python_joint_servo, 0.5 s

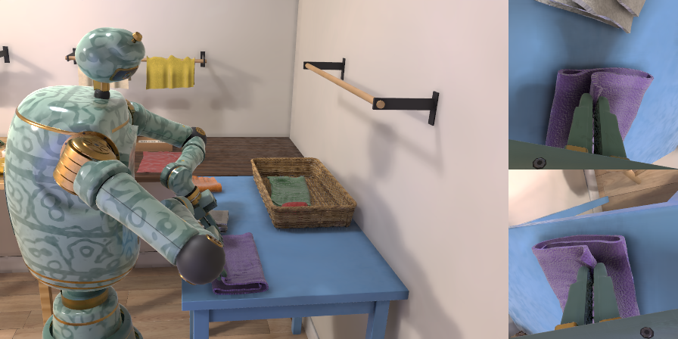R joints 71 39 -104 140 59 -117 54, 368 -131 47, 55 1 -84, -84 1 -55, 4. L joints 73 35 -105 138 61 -118 55, 371 115 47, 55 -1 -84, 84 0 55, 4. Torso joints 301. Base. Camera 263 -1222 715, 16 93 -33, 99 -15 4
right.servo_j([1.246, 0.678, -1.822, 2.436, 1.028, -2.039, 0.935])
right.gripper.move(0.004)
left.servo_j([1.273, 0.612, -1.833, 2.403, 1.071, -2.060, 0.964])
left.gripper.move(0.004)
torso.move(0.301)
base.move(0.000, 0.000, 0.000)

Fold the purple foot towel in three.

right.servo_j([1.210, 0.672, -1.848, 2.429, 0.986, -2.046, 0.952])
right.gripper.move(0.000)
left.servo_j([1.239, 0.607, -1.856, 2.395, 1.037, -2.058, 0.974])
left.gripper.move(0.000)
